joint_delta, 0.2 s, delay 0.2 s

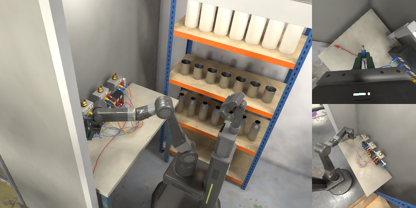R joints -33 31 58 8 70 -23, 598 311 976, 22 30 -93, 81 -58 0, 12. Torso joints 265. Base. Camera -249 1150 2256, 33 -68 -66, -88 -47 4

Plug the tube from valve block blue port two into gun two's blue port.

R508475509440503667488 B500500500
